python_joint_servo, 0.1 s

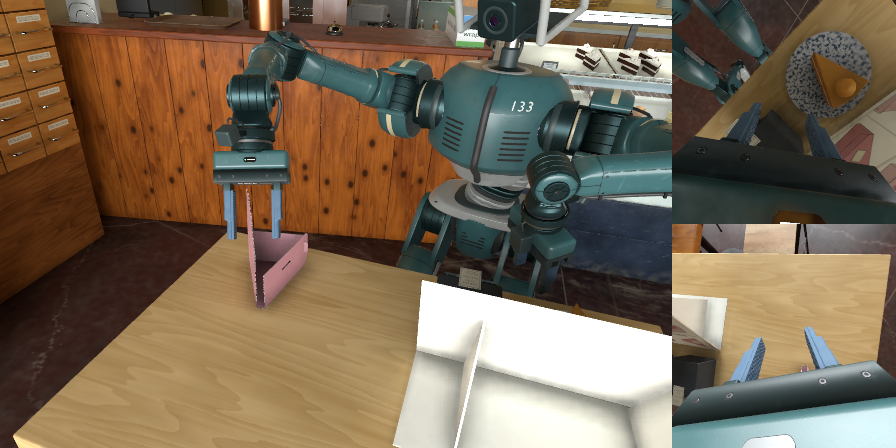R joints 117 39 -115 75 -65 58 0, 631 -210 229, 41 30 -86, 51 -86 -5, 56. L joints 110 44 -108 116 -66 89 -157, 346 173 129, -26 6 -96, 68 71 -14, 62. Torso joints 329. Base. Camera 1091 188 602, -75 -42 -51, -50 86 4
right.servo_j([2.039, 0.684, -2.013, 1.310, -1.139, 1.009, 0.000])
right.gripper.move(0.056)
left.servo_j([1.915, 0.768, -1.890, 2.026, -1.158, 1.548, -2.742])
left.gripper.move(0.062)
torso.move(0.329)
base.move(0.000, 0.000, 0.000)

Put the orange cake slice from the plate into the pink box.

right.servo_j([2.039, 0.683, -2.013, 1.309, -1.138, 1.009, 0.000])
left.servo_j([1.877, 0.791, -1.934, 1.902, -1.015, 1.672, -2.684])
